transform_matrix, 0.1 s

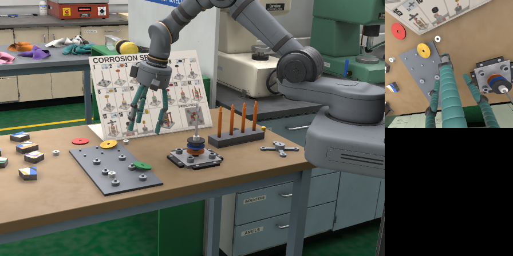R 688 -35 895, 20 8 -98, -30 -94 -14, 83. Camera -2 1298 1401, 34 -88 -32, -93 -37 3
matrix: 0.932 -0.303 0.198 0.688 -0.323 -0.943 0.077 -0.035 0.163 -0.135 -0.977 0.895; gripper: 0.083

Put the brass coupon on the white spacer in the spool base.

matrix: 0.861 -0.450 0.237 0.713 -0.476 -0.877 0.061 -0.030 0.181 -0.165 -0.970 0.894
